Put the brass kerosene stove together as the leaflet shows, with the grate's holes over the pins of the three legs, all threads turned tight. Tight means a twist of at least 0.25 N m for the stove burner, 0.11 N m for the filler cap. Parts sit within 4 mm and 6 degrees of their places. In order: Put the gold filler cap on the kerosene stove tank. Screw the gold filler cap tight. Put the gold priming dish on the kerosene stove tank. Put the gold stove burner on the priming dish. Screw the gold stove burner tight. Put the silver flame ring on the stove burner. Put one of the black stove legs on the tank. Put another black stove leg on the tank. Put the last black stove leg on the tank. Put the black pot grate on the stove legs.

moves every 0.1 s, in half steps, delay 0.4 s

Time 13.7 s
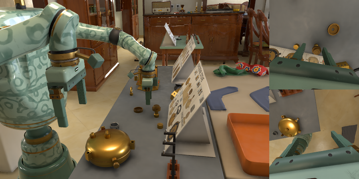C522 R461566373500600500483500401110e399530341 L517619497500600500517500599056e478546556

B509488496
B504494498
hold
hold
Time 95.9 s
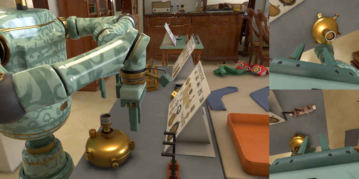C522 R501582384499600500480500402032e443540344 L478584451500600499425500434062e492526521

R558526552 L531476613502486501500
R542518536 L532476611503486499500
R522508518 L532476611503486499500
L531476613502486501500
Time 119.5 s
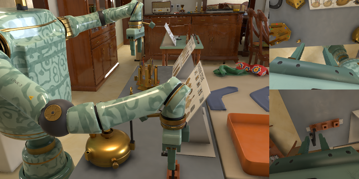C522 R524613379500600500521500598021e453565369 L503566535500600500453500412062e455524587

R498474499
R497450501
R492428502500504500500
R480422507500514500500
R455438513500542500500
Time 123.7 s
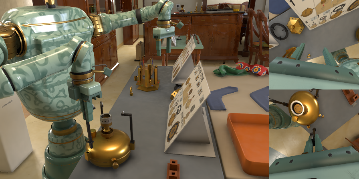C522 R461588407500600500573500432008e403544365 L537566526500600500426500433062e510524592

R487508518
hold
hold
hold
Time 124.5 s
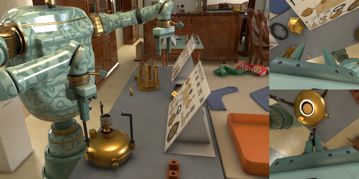C522 R456592414500600500573500431008e403546366 L537566527500600500426500433062e510524592

R497510498
R497510498498498499500
R497510498
R497510501
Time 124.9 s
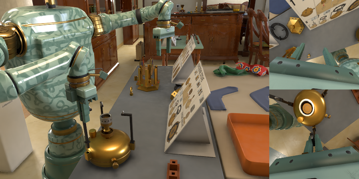C522 R456594414500600500573500431008e403547366 L537566527500600500426500433062e510524592

R497510501
R498510499
R498510499
R500510500
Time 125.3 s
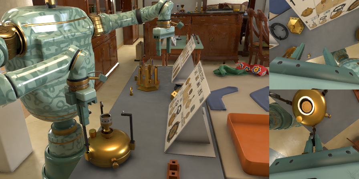C522 R455596413500600500573500432008e402548366 L537566527500600500426500433062e510524592

R500510500
R500510500
R500510500
R500510500
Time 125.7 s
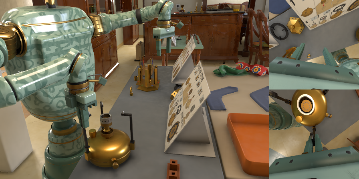C522 R455599413500600500573500432008e401550366 L537566527500600500426500433062e510524592

R500510500
R500510500
R500510500
R500510500
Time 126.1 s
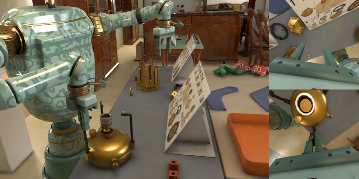C522 R455601413500600500573500432008e401551366 L537566527500600500426500433062e510524592

R498510499
R500498500
R500498500
hold
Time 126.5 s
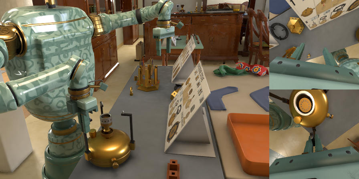C522 R455603413500600500573500432008e400553367 L537566527500600500426500433062e510524592

hold
hold
hold
hold
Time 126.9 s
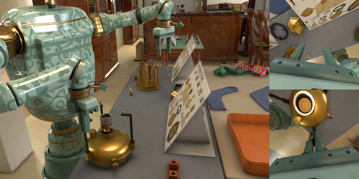C522 R455603413500600500573500432008e400553367 L537566527500600500426500433062e510524592

hold
hold
R498500499500500500518 L510516519500474500483
R498496499 L521534540500446500500
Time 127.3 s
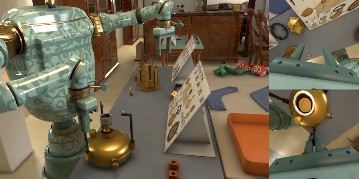C522 R455603413500600500573500432008e400553367 L537566527500600500426500433062e510524592

R499476502 L528548556500428500500
R499452502 L533556563498418499500
R499428502 L533558566498414499500
R498414496 L533556566500414500500
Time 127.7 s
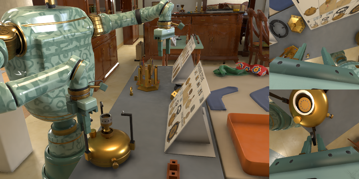C522 R455603413500600500573500432026e400553367 L538569529500600500435500424045e509524593

R491416472 L533558566501412498500
R483426442 L533558566501412498500
R474440418 L533556566501414498500
R470454404 L533556566500414500500
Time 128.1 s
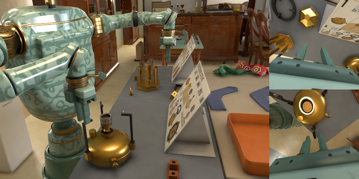C522 R455592413500600500573500432026e402546365 L545581542500600500491500400045e503528600

R470462397 L533556566500412500500
R470462397 L534558564499412497500
R471464402 L534558564501412498500
R473468410 L533558566501414498500
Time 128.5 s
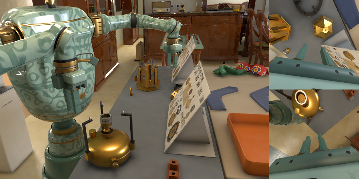C522 R451577400500600500573500432026e393535362 L553593557500600500554500416045e499530603

R478474430 L534556564501414498500
R483482450 L534554561501416498500
R490490473 L530546552500428500500e520506482
L522534538499448497500
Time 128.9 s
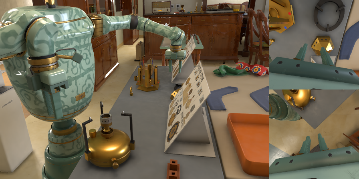C522 R445569379500600500573500432026e378531362 L560606571499600500594501467045e499532604

L514516520499472497500
R500500500
L500500500
L498500499501500498500
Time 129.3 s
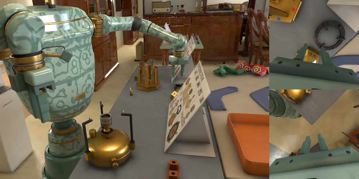C522 R442566370500600500573500432026e373530363 L567617584499600500597501523045e502534600

hold
L500498500500500500500
hold
hold
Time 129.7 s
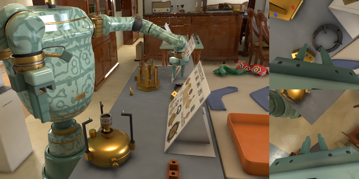C522 R442566370500600500573500432026e373530363 L568619585500600500595500531045e503535599

L497520501
L495542504
L494558506500498500500
L494560506
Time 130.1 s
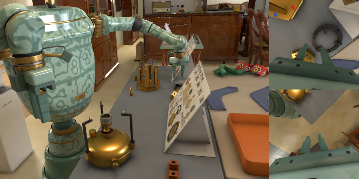C522 R442566370500600500573500432026e373530363 L568618585500600500595500531045e503535600

L495548504
L497532505
L498526503
L497526501
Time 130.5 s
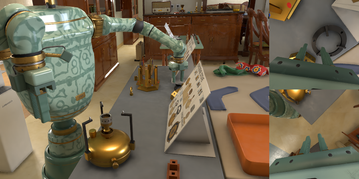C522 R442566370500600500573500432026e373530363 L567628586500600500595500532045e505537598

L498526499
L500524500
L500520500
L500514500
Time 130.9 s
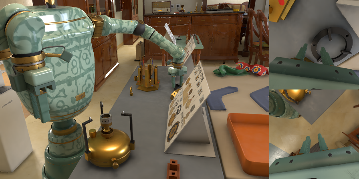C522 R442566370500600500573500432026e373530363 L566636587500600500595500532045e507540595

L500508500
hold
hold
L499500502499500502460
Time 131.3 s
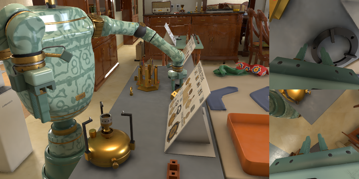C522 R442566370500600500573500432026e373530363 L566641587500600500595500532045e508543593

L499500502499500502460
L500500500500500500460
hold
hold
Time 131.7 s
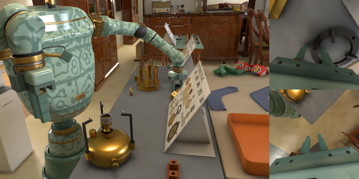C522 R442566370500600500573500432026e373530363 L567641587500600500595500532045e509544592

hold
L498474499
L498444499
L502410501499500497500
L502386501
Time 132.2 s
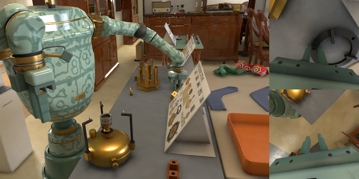C522 R442566370500600500573500432026e373530363 L567642587500600500595500532021e509544592

L501376503
L501380503
L500406500
L500452500
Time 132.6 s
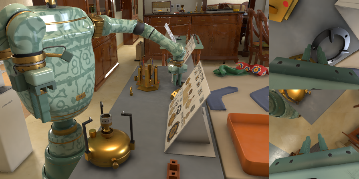C522 R442566370500600500573500432026e373530363 L567628587500600500595500532022e506539596

hold
hold
L504506509500466500540
L506512517500434500540
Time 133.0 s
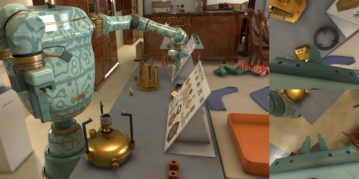C522 R442566370500600500573500432026e373530363 L567606587501600500595499532000e499532604

L507516520500422500540
L509516521500420500530
L509516521500418500500
L508516518500420500500
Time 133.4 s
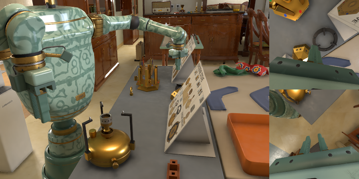C522 R442566370500600500573500432026e373530363 L567607588500600500588500548015e499532604

L508516518500420500500
L509516521500420500500
L509516521500422500500
L507516520500420500500
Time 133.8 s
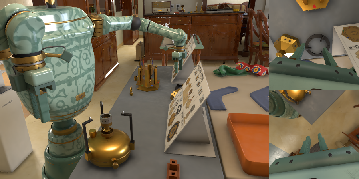C522 R442566370500600500573500432026e373530363 L569611592500600500545500589060e501533602

L507514520500420500500
L509516521500420500500
L510516519500420500500e512500484
L508514518501426498500
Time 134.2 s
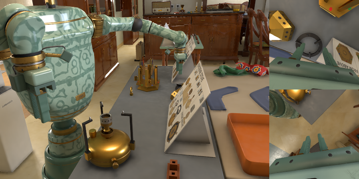C522 R442566370500600500573500432026e373530363 L571614597500600500487500599060e503535600

L506506510501456498500
L500502504500484500500
hold
hold
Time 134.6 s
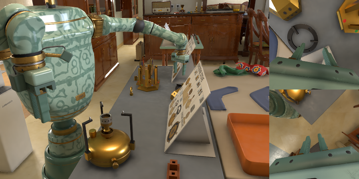C522 R442566370500600500573500432026e373530363 L573618601500600500433500575060e506537597

L500520500
L500540500500502500500
L501554498
L501558498
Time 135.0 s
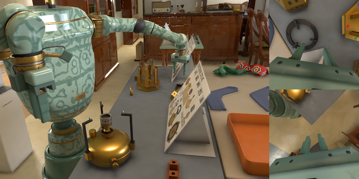C522 R442566370500600500573500432026e373530363 L573619602500600500424500565060e507537596

L500548500
L499532502
L499526502
L500524500
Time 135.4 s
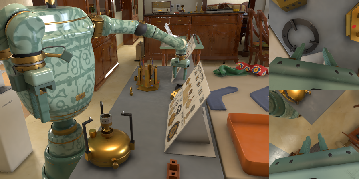C522 R442566370500600500573500432026e373530363 L573628602499600500424500565060e509540593

L500520500
L500514500
L500512500
L500512500
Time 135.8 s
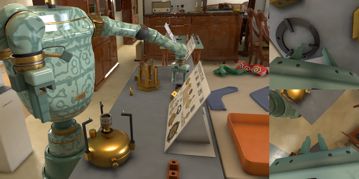C522 R442566370500600500573500432026e373530363 L573635602500600500424500565060e511546588

L500512500
L499510502
L500508500
L500504500
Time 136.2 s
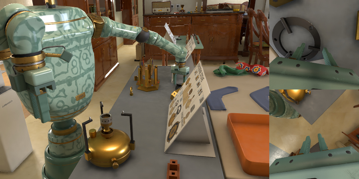C522 R442566370500600500573500432026e373530363 L573639602500600500424500565060e512550585

hold
hold
L499500502500500500460
L499500502500500500460
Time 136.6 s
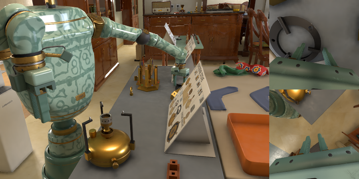C522 R442566370500600500573500432026e373530363 L574641602500600500424500565060e512552583

L498500499500500500460
L500500500500500500490
L500500500500500500490
L500500500500500500490
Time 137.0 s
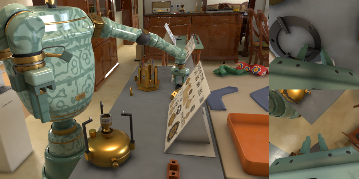C522 R442566370500600500573500432026e373530363 L573641602500600500424500565040e512553583

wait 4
L500472500
L500444500
L502410501498500496500
L500386500498500496500
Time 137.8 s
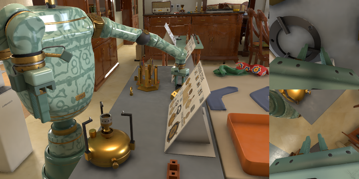C522 R442566370500600500573500432026e373530363 L573641602500600500424500565040e512553583

L500374500
L500374500
L500374500
L500374500
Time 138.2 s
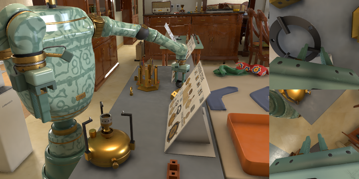C522 R442566370500600500573500432026e373530363 L574631602499600501425499566040e510544590

L500374500
L501372498
L500374496
L494384487498502499500
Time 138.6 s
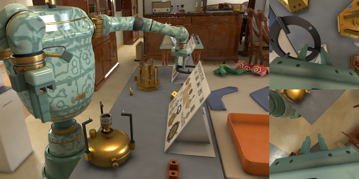C522 R442566370500600500573500432026e373530363 L573605602500600501425499566040e503533600

L473422454499512497500
L453466417499522497500
L440492396498528499500
L438502392497530501500
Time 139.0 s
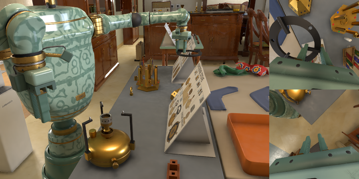C522 R442566370500600500573500432026e373530363 L573579602500600501425499566040e502529601

L438506392496530500500
L439508395495530501500
L437508394496530502500
L438508392497530501500
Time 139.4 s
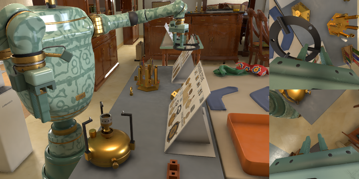C522 R442566370500600500573500432026e373530363 L565570587501600502434499575040e497528606

L439506390496530500500
L436506391496532500500
Re501500498 L435506393497532501500e533490471
L438506392497530501500e542486464
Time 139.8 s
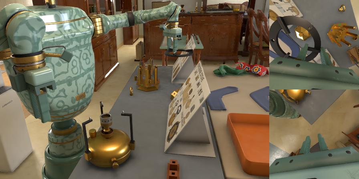C522 R442566370500600500573500432026e373530363 L552573565500600502453499588040e495528607

L438504392497530501500e548486454
L437508394497530501500e551488444
L438506392496532500500e554486432
L436506391495532501500
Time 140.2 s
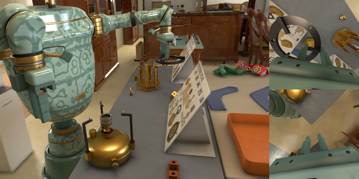C522 R442566370500600500573500432026e373530363 L539575542501600501474499596040e501528602

L435506393496530502500
L435506393497530501500
L435508393497530501500
L435508393496532502500
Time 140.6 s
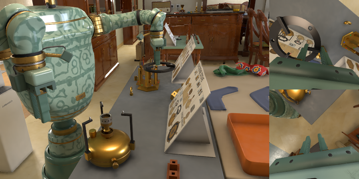C522 R442566370500600500573500432026e373530363 L526577520501600501496499600040e512525590

L436506391496532502500
L435506393496530500500
L435508393496530500500
L435508393496532502500e496516380
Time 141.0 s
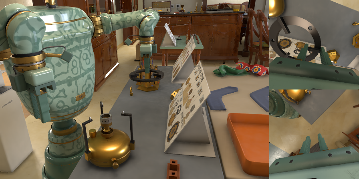C522 R442566370500600500573500432026e373530363 L513580497501600501518498598040e523523568

L435506393496532502500e484520377
L436506396496530502500
L437506398496528502500
L441504406496528502500
